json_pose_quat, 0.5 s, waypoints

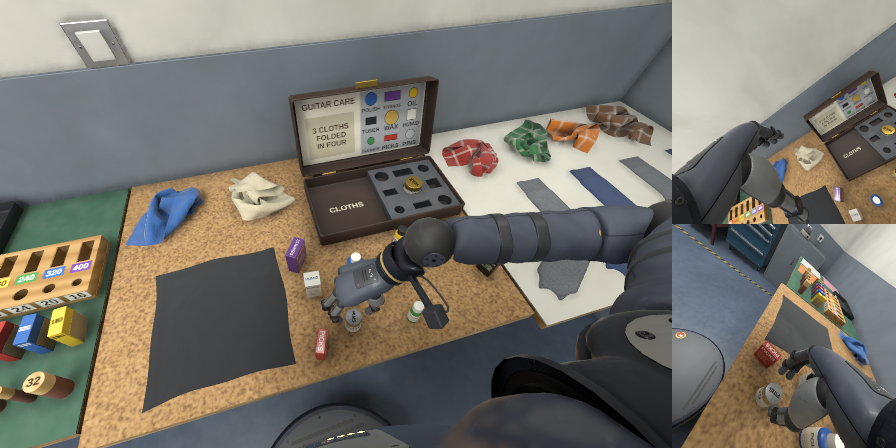R 316 -124 71, 0 0 -100, 17 99 0, 46, tips 15 18 124, 23 78 125, 6 79 125, -10 40 65, -21 39 59. L 500 -96 558, 0 0 -100, -100 0 0, 96, tips 15 12 123, 21 -106 124, 4 -106 125, -13 -107 122, -28 -104 102. Base. Head -18 52. Camera 122 -23 625, 59 -19 -79, -31 -95 0
{"right": {"position": [0.316, -0.124, 0.071], "rotation": [0.001, -0.086, -0.996, -0.002], "gripper": 0.046, "thumb": [0.015, 0.018, 0.124], "index": [0.023, 0.078, 0.125], "middle": [0.006, 0.079, 0.125], "ring": [-0.010, 0.040, 0.065], "little": [-0.021, 0.039, 0.059]}, "left": {"position": [0.500, -0.096, 0.558], "rotation": [0.000, 0.707, -0.707, 0.000], "gripper": 0.096, "thumb": [0.015, 0.012, 0.123], "index": [0.021, -0.106, 0.124], "middle": [0.004, -0.106, 0.125], "ring": [-0.013, -0.107, 0.122], "little": [-0.028, -0.104, 0.102]}, "base": [0.000, 0.000, 0.000], "head": [-0.313, 0.908]}

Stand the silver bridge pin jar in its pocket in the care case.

{"right": {"position": [0.316, -0.123, 0.037], "gripper": 0.045, "thumb": [0.015, 0.017, 0.124], "index": [0.023, 0.077, 0.125], "middle": [0.007, 0.078, 0.125], "ring": [-0.010, 0.040, 0.066], "little": [-0.021, 0.039, 0.060]}, "head": [-0.311, 0.908]}
